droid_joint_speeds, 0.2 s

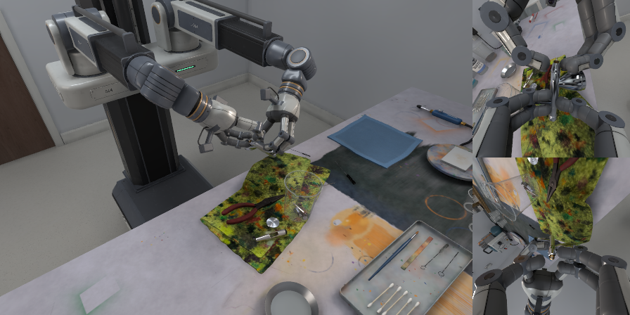R joints -1 91 164 46 -75 149, 700 11 135, 26 70 -67, -81 -21 -54, 15, tips 0 -17 129, 12 16 131, -12 15 131. L joints 4 86 171 52 -72 -22, 718 34 101, 32 -73 -60, -91 -6 -42, 5, tips 0 14 130, 12 -7 131, -12 -7 131. Torso joints 596. Camera 1149 -351 543, -65 44 -62, 59 81 -3

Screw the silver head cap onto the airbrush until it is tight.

[0.01, -0.02, -0.010, 0.04, 0.01, -1.95, 0.88, 0.000, 0.000, 0.000, 0.000, 0.000, 0.000, 0.000, 0.000, 0.000, 0.00, 0.00, 0.000, 0.00, 0.00, 0.00, 1.00, 0.000, 0.000, 0.000, 0.000, 0.000, 0.000, 0.000, 0.000, 0.000, 0.000]
